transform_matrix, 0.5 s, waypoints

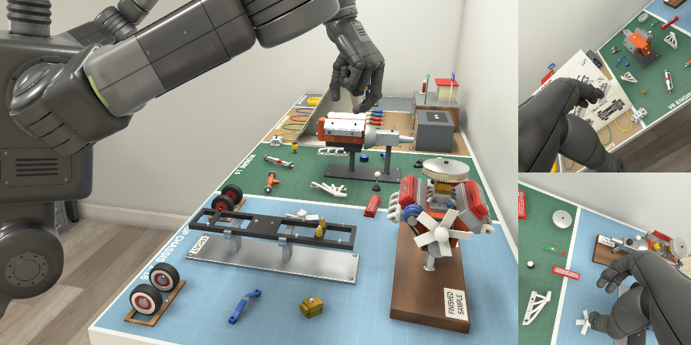R 532 -257 1001, -10 27 -96, 33 -90 -29, 34, tips 15 22 124, 24 71 125, 6 72 125, -10 40 66, -21 39 59. L 549 253 1113, 0 0 -100, -64 77 0, 96, tips 15 12 123, 21 -106 124, 4 -106 125, -13 -107 122, -28 -104 102. Base. Camera -1 -848 1181, 47 80 -38, 86 -51 -2
right matrix: 0.938 0.332 -0.099 0.532 0.346 -0.899 0.267 -0.257 0.000 -0.285 -0.958 1.001; gripper: 0.034; thumb: 0.015 0.022 0.124; index: 0.024 0.071 0.125; middle: 0.006 0.072 0.125; ring: -0.010 0.040 0.066; little: -0.021 0.039 0.059
left matrix: -0.771 -0.637 0.001 0.549 -0.637 0.771 -0.002 0.253 0.001 -0.002 -1.000 1.113; gripper: 0.096; thumb: 0.015 0.012 0.123; index: 0.021 -0.106 0.124; middle: 0.004 -0.106 0.125; ring: -0.013 -0.107 0.122; little: -0.028 -0.104 0.102
base: 0.000 0.000 0.000

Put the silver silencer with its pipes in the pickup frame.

right matrix: 0.916 -0.367 0.158 0.555 -0.400 -0.845 0.355 -0.274 0.003 -0.389 -0.921 0.983; gripper: 0.024; thumb: 0.015 0.026 0.124; index: 0.023 0.068 0.125; middle: 0.006 0.068 0.125; ring: -0.010 0.040 0.065; little: -0.021 0.039 0.060
left matrix: -0.783 -0.622 0.002 0.549 -0.622 0.783 -0.002 0.253 0.000 -0.003 -1.000 1.115
